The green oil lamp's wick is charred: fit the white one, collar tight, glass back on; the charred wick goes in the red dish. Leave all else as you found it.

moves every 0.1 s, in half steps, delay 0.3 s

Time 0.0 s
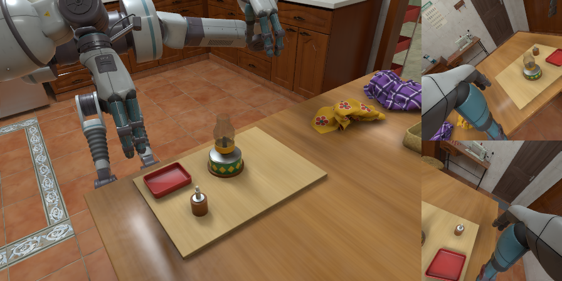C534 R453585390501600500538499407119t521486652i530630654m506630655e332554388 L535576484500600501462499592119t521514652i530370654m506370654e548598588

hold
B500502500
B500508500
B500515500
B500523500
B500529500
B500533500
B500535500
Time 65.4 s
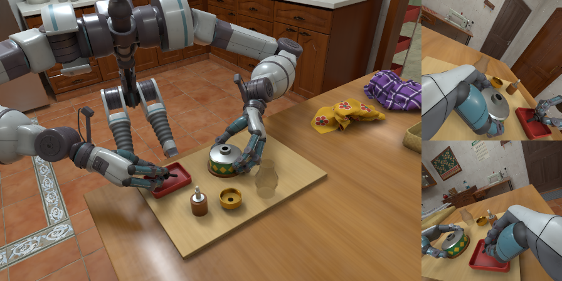C534 R459627402573557538549496413000t521547653i534567655m508568654e295580423 L504631421426547452446500584084t522493653i530389655m506389655e576618575

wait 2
Rt501500500i500502500m500503500e500492498
Rt500491501i501511501m501511501
R500498500t500484501i500516501m501517501
Ri500516500m500516501
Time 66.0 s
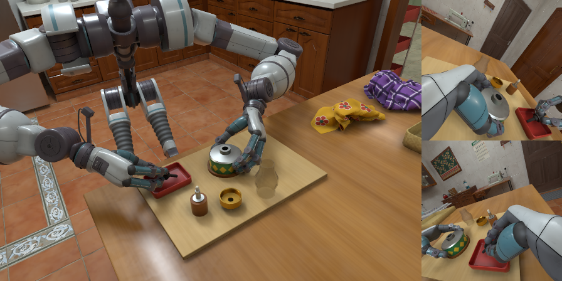C534 R459627402573557538549496413000t521547653i534567655m508568654e295581423 L504631421426547452446500584084t522493653i530389655m506389655e576618575

Rm500509500
hold
R500496500
R498480498
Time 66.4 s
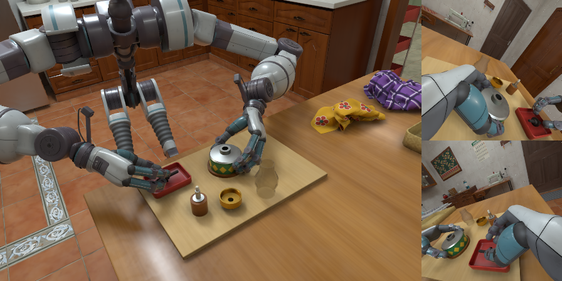C534 R459627402573557538549496413027t521534654i534581656m509583655e295579423 L504631421426547452446500584084t522493653i530389655m506389655e576619575

R496460498
R495438495498500504500
R497426494495500509500
R510424487488500521500
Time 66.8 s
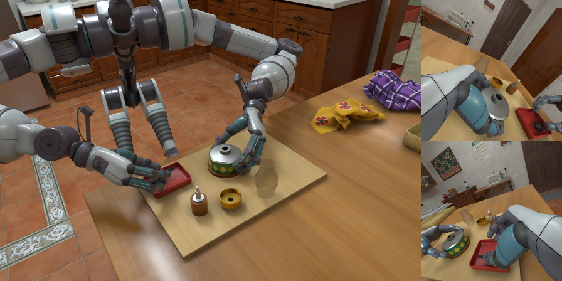C534 R459626402573557538549496413034t521531654i534586655m509586655e295579423 L504631421426547452446500584084t522493653i530389655m506389655e576619575

R525436479480500534500e548418469
R546456467473500543500e580414453
R561476459470500547500e609416442
R570496456470500549500e630422441
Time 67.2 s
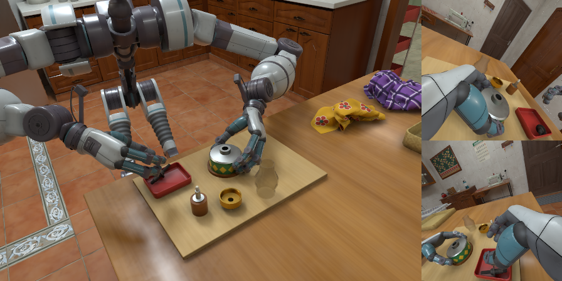C534 R458613401569563535549496413035t521531654i534586655m509586655e295568423 L504631421426547452446500584084t522493653i530389655m506389655e576618575

R572498454468500549500e639422448
R572500454468500549500e648422457
R572504456468500549500e653424467
R569504458471500545500e649430479
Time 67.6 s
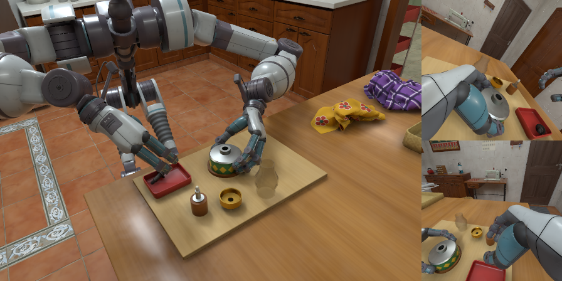C534 R468608393546586521550494414035t521531654i534586655m509586655e314552412 L504631421426547452446500584084t522493653i530389655m506389655e576619575

R561508463476500537500
R541516475483500524500
R522524484490500513500
R507520493
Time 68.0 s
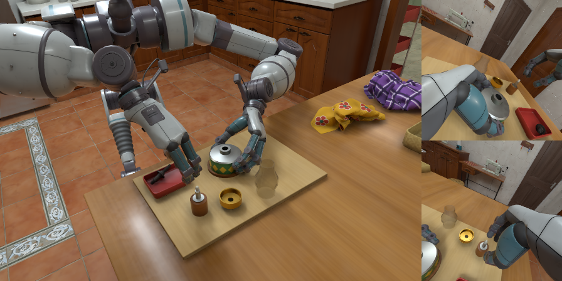C534 R479608384519598504552494415035t521531654i534586655m509586655e343537406 L504631421426547452446500584084t522493653i530389655m506389655e576619575

hold
hold
hold
hold
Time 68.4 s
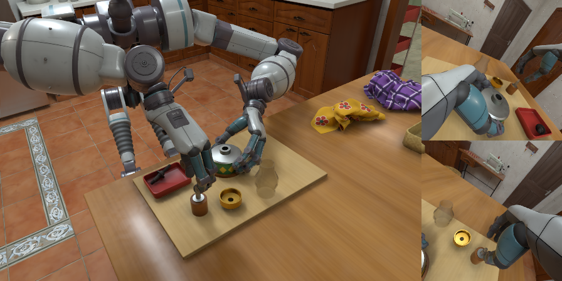C534 R486611379504600495553494416035t521531654i534586655m509586655e356534404 L504631421426547452446500584084t522493653i530389655m506389655e576619575

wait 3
R498514502t500505500i500495500m500496500
R498528502t500507500i500494500m500495500
R498538500i500493500m500495500
R498538498t500501500i500498500m500498500
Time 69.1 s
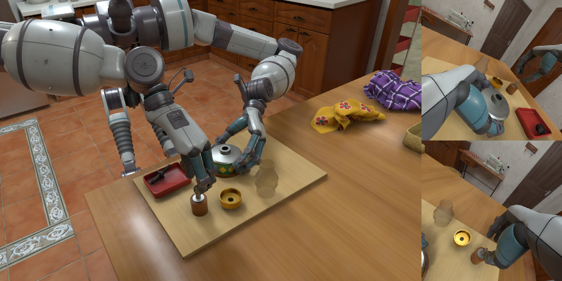C534 R486612379504600494553493416035t521531654i534586655m509586655e356534404 L504631421426547452446500584084t522493653i530389655m506389655e576619575

R498538500t500504499i499497499m500498499
R496532502t500501500i500499500m500498500
R498520502t500502500i500498500m500499500
Rt500504499i500497500m500498500
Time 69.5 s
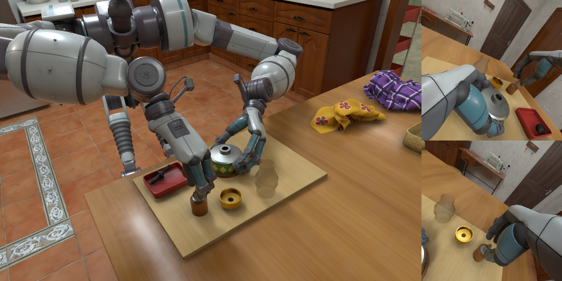C534 R485618379504600494553493416023t521537654i534579655m509581655e356538403 L504631421426547452446500584084t522493653i530389655m506389655e576619575

Rt500499500i500500499m500499500
Rt500501500i500498500
Rt500503500i500496500m500496500
Rt500504500i500496500m500495500
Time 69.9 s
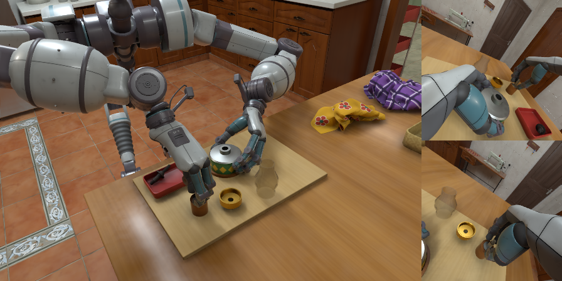C534 R485623379504600494553493416020t522539653i534578655m509579654e356540402 L504631421426547452446500584084t522493653i530389655m506389655e576619575

Rt500504500i500495500m500495500
Rt500503500i500495500m500495500
Rt500503500m500495500
Rt500504500i500495500m500495500
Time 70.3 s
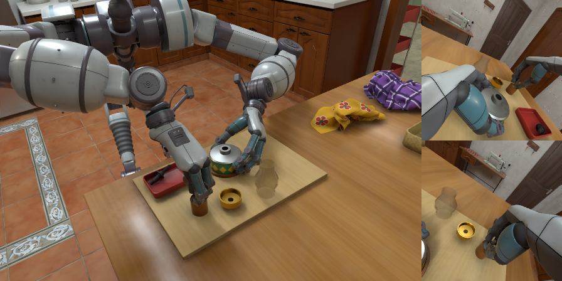C534 R485622379504600494553493416011t522543653i534573654m509575654e356540402 L504631421426547452446500584084t522493653i530389655m506389655e576619575

Rt500499500i500499500m500495500
Rm500495500
R500502498t500503499i499497499m500500499
Rt501508498i499496499m500500499
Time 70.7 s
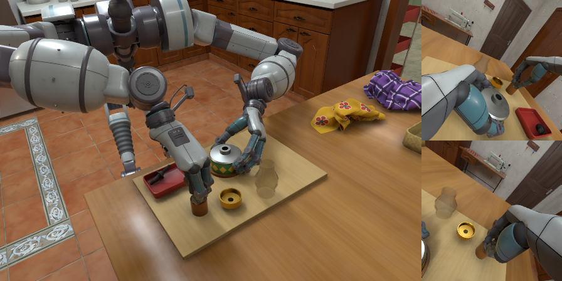C534 R485622379504600494553493416004t521545653i534569655m509569654e356540402 L504631421426547452446500584084t522493653i530389655m506389655e576619575

Ri499495499m500500499
Rt500504499i499497499m499500500
Ri499496498
Rt501505499m500499500
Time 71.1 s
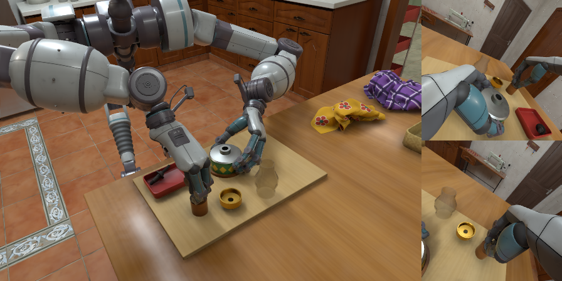C534 R485622379504600494553493416002t521546653i534569655m509567654e356540402 L504631421426547452446500584084t522493653i530389655m506389655e576619575

Rm500499499
Rt501506498
hold
R500494500
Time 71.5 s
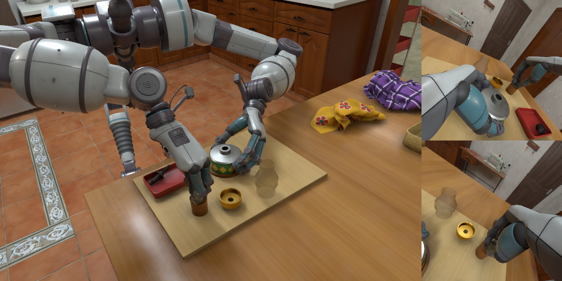C534 R485622379504600494553493416001t521546653i534568654m509567654e356540402 L504631421426547452446500584084t522493653i530389655m506389655e576619575

R500480500t501505499e495482505
R500460500e495470509
R500442500 Lt499483499i500511500
R504432504
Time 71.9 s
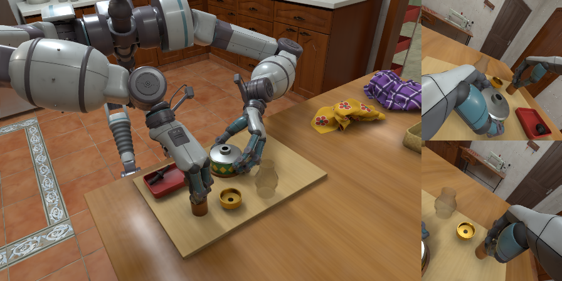C534 R485622379504600494553493416000t521547652i534568654m508567653e356540402 L504631421426547452446500584084t522493653i530389655m506389655e576619575

R508432515
R516446536
R527466562
R537488583e544476505
